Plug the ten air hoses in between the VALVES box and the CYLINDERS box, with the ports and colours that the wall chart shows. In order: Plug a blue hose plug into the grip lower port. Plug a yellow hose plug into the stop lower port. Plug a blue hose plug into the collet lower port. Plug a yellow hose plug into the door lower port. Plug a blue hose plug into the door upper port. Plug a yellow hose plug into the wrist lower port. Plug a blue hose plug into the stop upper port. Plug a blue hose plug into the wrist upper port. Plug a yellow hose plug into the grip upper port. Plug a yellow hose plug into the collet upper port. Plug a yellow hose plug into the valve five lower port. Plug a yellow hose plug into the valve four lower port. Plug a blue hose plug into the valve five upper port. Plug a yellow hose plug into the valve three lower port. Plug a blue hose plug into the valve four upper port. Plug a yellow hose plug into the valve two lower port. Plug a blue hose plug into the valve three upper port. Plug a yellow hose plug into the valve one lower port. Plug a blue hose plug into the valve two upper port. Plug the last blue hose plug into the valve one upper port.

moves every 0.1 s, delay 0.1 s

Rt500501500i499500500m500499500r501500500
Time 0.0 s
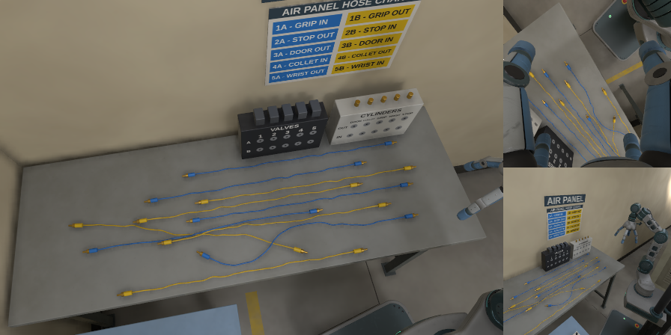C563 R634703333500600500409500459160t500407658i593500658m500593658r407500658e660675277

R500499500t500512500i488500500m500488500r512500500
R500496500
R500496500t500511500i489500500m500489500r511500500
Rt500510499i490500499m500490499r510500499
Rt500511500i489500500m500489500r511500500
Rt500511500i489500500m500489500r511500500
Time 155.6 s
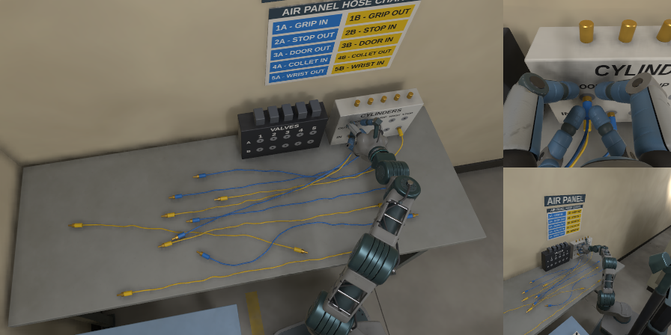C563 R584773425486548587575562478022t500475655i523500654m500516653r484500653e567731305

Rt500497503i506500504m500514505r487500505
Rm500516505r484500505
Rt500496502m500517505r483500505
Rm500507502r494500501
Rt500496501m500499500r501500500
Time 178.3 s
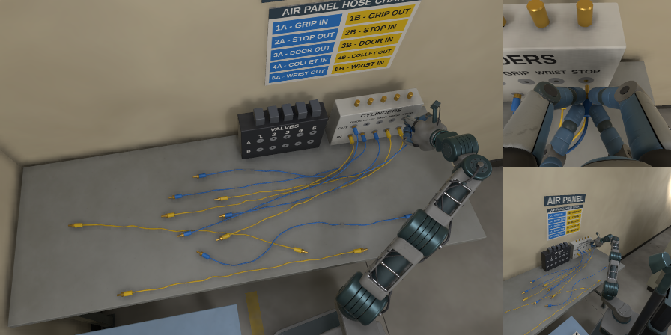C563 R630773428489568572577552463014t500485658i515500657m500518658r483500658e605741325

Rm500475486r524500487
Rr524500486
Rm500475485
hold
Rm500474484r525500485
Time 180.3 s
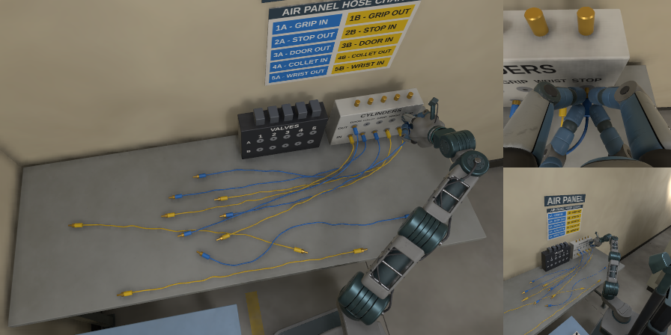C563 R630773431489568572577552463013t500485658i515500657m500517658r483500658e606743327

R499500502
R499500504r529500482
R499500506
R499500506m500469480r529500481
R499500505501499500500
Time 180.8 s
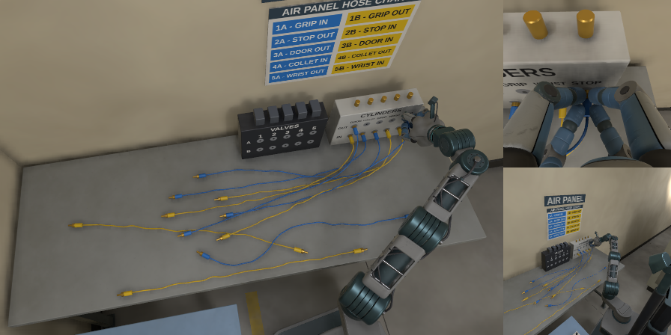C563 R630773432489568572577552463013t500485658i515500657m500517658r483500658e607743328

R498500505
R498501505r530500481
R498501505m500468480
R497501506502500500500m500468479r530500480
hold
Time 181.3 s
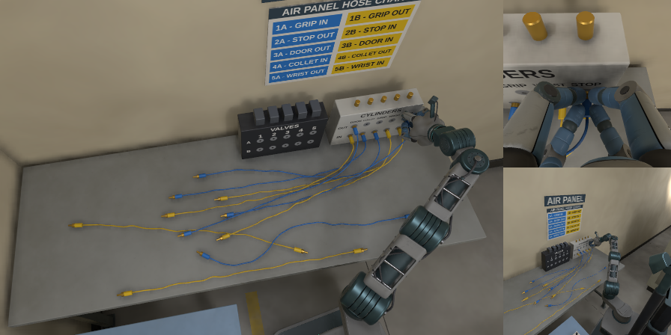C563 R630773433489568572577552464013t500485658i515500657m500517658r483500658e607743328

R496501507
R497501507r531500480
Rm500467479
R497500506
Rt500499500m500467478
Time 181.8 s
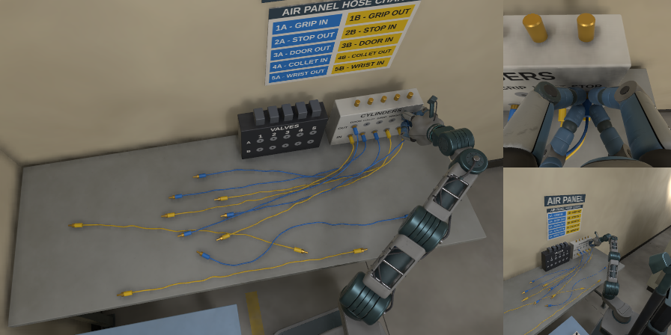C563 R629773434489568573577552464012t500486657i515500657m500517658r483500658e607744328

hold
Rr532500480
Ri501500501m500466478
Rt500498501r532500479
R497501505502500501500t500493501i505500501m500470479r529500480
R498501503507500502500t500492501i506500501r528500480
R498501501512499502500t500491501i508500501m500472479r527500481
R498500499515499502500t500483501i516500501m500480482r519500483
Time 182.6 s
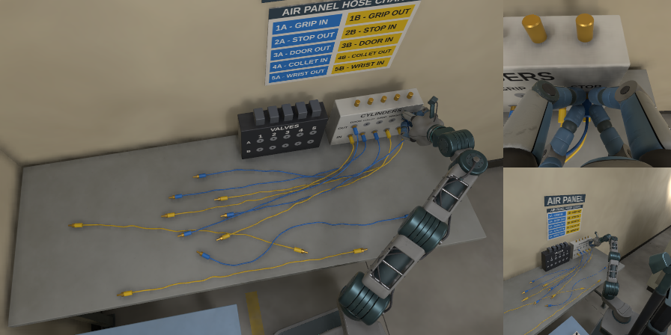C563 R629773434488563577576555467014t500483656i517500657m500517657r483500657e605743326

R499500499516500502500t500483501i517500501m500482483r517500484
R499499499511500501500t500483501i516500501m500486485r515500485
Rt500486503i514500502m500488489r512500489
Rt500488503i510500502m500493496r507500496
Rt500500501i496500499m500509506r492500505
